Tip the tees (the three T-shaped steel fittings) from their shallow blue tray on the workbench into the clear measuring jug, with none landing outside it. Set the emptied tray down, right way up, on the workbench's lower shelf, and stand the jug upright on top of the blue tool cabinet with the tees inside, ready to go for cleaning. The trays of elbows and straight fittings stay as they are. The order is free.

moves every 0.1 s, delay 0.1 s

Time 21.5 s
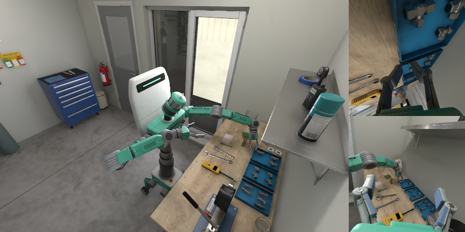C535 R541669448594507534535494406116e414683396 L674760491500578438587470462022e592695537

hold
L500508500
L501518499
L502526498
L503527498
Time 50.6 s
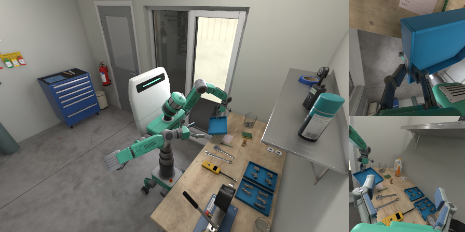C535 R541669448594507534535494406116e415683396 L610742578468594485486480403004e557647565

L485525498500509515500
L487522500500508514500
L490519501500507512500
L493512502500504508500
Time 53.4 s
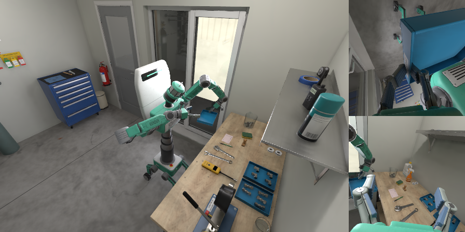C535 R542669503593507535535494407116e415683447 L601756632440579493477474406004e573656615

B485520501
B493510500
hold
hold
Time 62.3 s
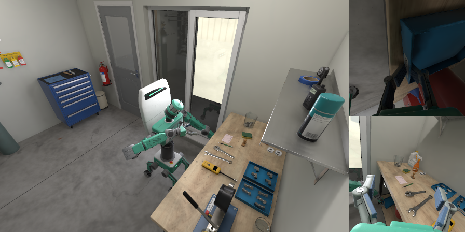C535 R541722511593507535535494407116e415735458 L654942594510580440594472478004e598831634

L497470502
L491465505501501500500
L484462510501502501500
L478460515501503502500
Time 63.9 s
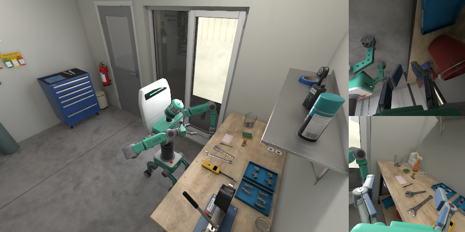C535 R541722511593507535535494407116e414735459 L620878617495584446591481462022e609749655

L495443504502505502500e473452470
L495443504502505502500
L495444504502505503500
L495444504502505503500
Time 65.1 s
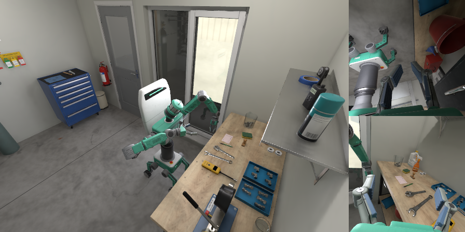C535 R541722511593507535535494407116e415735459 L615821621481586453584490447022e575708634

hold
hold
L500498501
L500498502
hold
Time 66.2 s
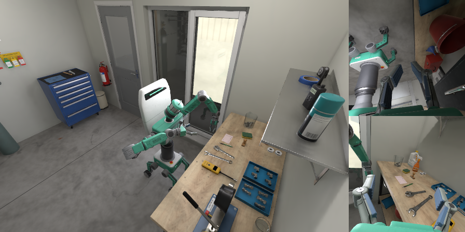C535 R541721511593507535535494407116e415735458 L615821621480586453584490447022e575707634

R500482501e501483500 L499482501e502484499
R500478501e502480500 L499478500e501481499
R499475501e502479500 L500475500e499479499
R499473501e502479499 L500473501e498478499
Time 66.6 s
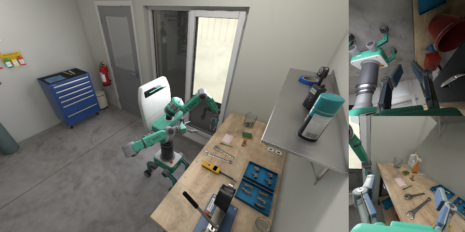C535 R541714511593507535535494407116e415728458 L615813621480586453584490447022e574700634

R499474501e502479499 L499474501e499479499
R499477501e502479500 L499477501e501480499
R499479501e501479500 L499479501e502481499
R499478501e501479500 L500479501e502481500
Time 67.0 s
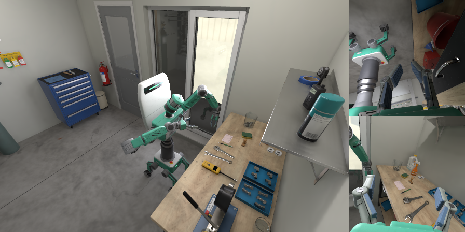C535 R541703511593507535535494407116e415718458 L615803621480586453584490447022e573690634

R499479501e501480499 L500480500e502481500
R499478501e502480499 L499478500e502481499
R499477501e502479499 L499477501e501480499
R499478501e501478500 L499478501e502480499
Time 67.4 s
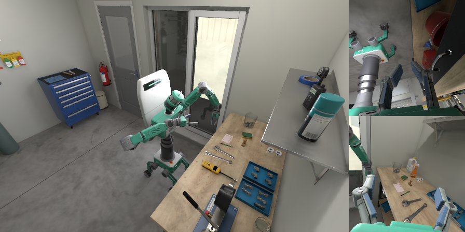C535 R541694511593507535535494407116e415709458 L615794621480586453584490447022e574681634

R499477501e501478500 L499478501e502480499
R500476501e502478500 L500477500e501480499
R500478501e502479500 L500478500e501480500
R499480501e501480500 L499479501e502481500
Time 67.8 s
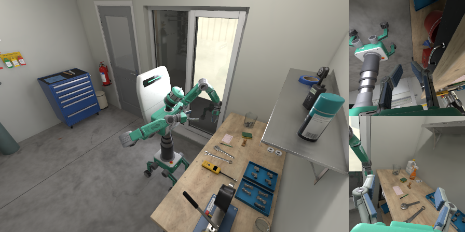C535 R541685511593507535535494407116e415700458 L615785621480586453584490447022e573672634

R499479501e501480499 L499478501e501481499
R499478501e501480499 L499478501e502481499
R499478501e501479500 L499479501e502481499
R499478501e501479500 L499479501e502481499
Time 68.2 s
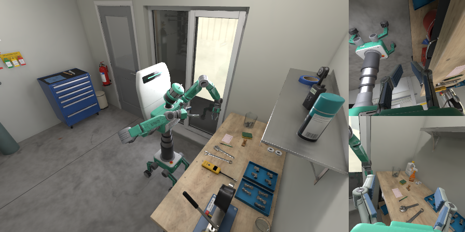C535 R541676511593507535535494407116e415691458 L615775621480586453584490447022e573663634

R499478502e501479499 L500478501e502481499
R499478501e502479499 L500477500e501480499
R499477501e501479499 L499477500e501480499
R499478501e501479500 L499479501e502481499
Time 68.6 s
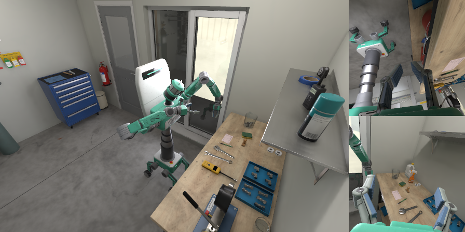C535 R541667511593507535535494407116e415682458 L615766621480586453584490447022e574654634

R499479501e501479500 L499479501e502481500
R499478502e502479499 L499478501e501480500
R499478502e502479499 L499478501e502480499
R499482501e500479500 L499482501e505482499
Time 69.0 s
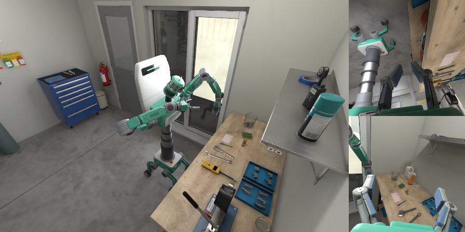C535 R541658511593507535535494407116e415673458 L615758621480586453584490447022e574645634

R499486501e500482500 L500486501e506486499
R499490501e501489500 L500490500e504491499
hold
hold
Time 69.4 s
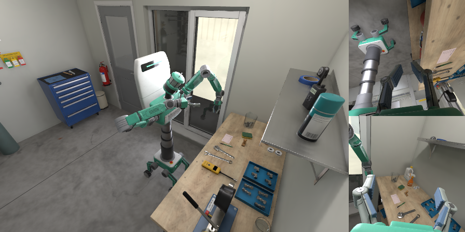C535 R541652511593507535535494407116e415665458 L616752621480586453584490447022e575638634

hold
hold
hold
L510496499501499498518
L523493496503498496500
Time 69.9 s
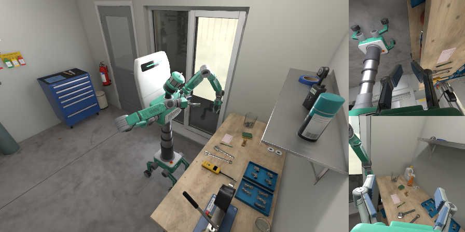C535 R541652511593507535535494407116e415665458 L615752621480586453584490447022e575638634

L535491493504497493500
L542490491505496491500
L546489491505495491500
L548488491505495490500e506512480
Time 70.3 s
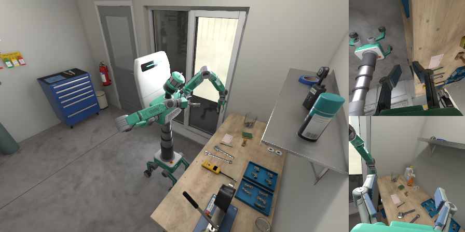C535 R541652511593507535535494407116e415665458 L630749618490590458585486450037e576640629

L549488491505495490500
L549488490506495490500
L549488491506495489500
L549488491505495489500
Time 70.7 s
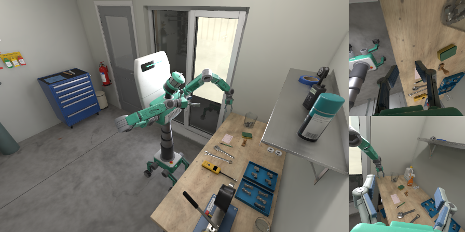C535 R541652511593507535535494407116e415666458 L651744613505594466586478454040e579645621

R499498502 L549488491505495489500
L549489491506495490500
L548489492506495490500e515526484
L545489492505496490500e515526486
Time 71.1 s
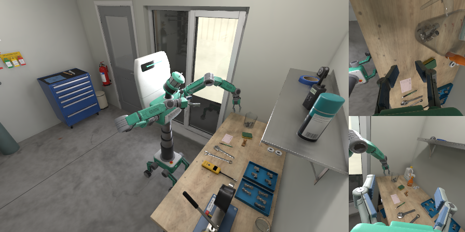C535 R541652511593507535535494407116e415665458 L673739609521594475585470458040e584653615

L538490493504497491500e514524490
L530492495503497493500
L517495499
L505497501500499498500
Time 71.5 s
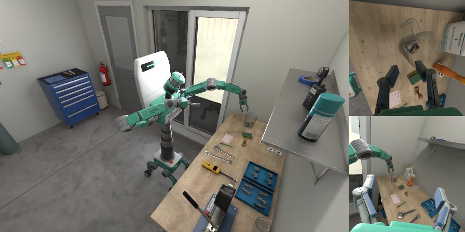C535 R541652511593507535535494407116e415665458 L690736605533593483584463460040e590663611

hold
hold
L499498501500500499500
hold
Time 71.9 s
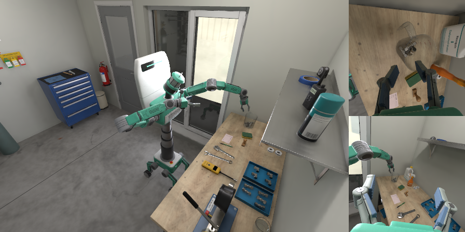C535 R541652511593507535535494407116e415665458 L691735605535592483583461460040e590664611

L500503501500500500496
L501510500
L503518499
L504524499500500499500
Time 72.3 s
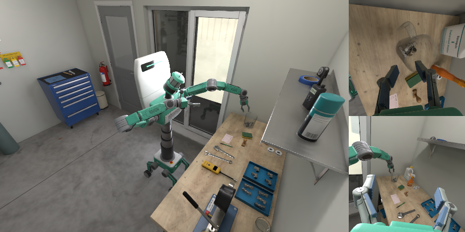C535 R541652511593507535535494407116e415665458 L692738605535592483583461460036e591665611

L504524499
L502521500
L500516500
L499512501
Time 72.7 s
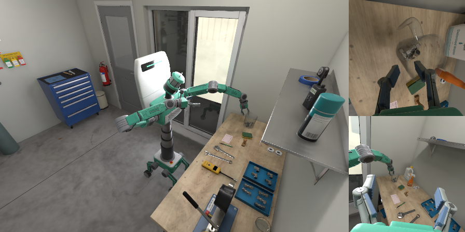C535 R541652511593507535535494407116e415665458 L694748604536592483583461460036e594670611

L499507501
hold
hold
L499498501500500500464
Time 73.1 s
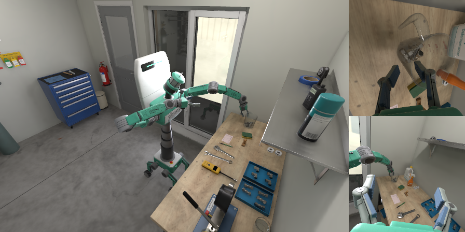C535 R541652511593507535535494407116e415665458 L694752604536592483583461460036e595671611

hold
hold
hold
hold
hold
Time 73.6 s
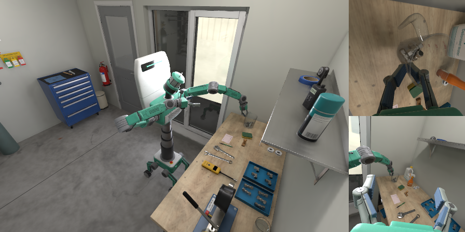C535 R541652511593507535535494407116e415665458 L694752604536592483583461460005e595671610

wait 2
L499498501
L499492501
L498486501
L494477502
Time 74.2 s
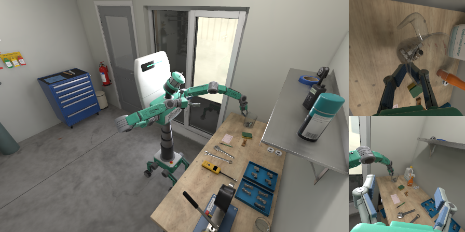C535 R541652511593507535535494407116e415665458 L693752604535592484583462460005e595671610

L487472504499501498500
L477469507499502498500e481475497
L469470508500502498500e477471496
L464471509500502499500e474469499
